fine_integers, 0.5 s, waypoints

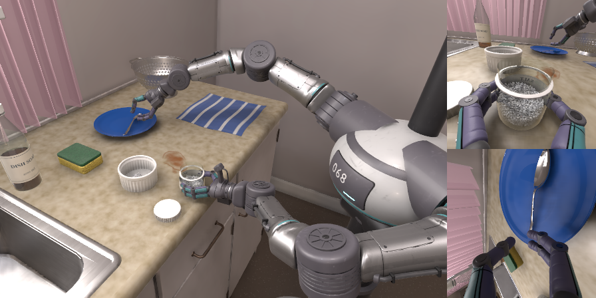R 483 -472 68, 74 -16 -66, -65 8 -75, 14, tips 0 -13 96, 8 12 97, -8 12 97. L 379 -186 24, 69 -71 -15, -72 -69 0, 51, tips 0 33 95, 8 -30 96, -8 -30 96. Camera 483 349 485, -26 -79 -56, -96 29 4
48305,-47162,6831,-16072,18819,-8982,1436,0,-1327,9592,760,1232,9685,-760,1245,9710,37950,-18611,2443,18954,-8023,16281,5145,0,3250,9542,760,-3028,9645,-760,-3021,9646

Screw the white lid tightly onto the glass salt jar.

48299,-41947,8513,-24787,11072,-10292,4948,0,-3223,9602,760,3111,9697,-760,3115,9721,37948,-18620,2516,18955,-8026,16281,3741,0,-638,8047,760,232,8699,-760,239,8701
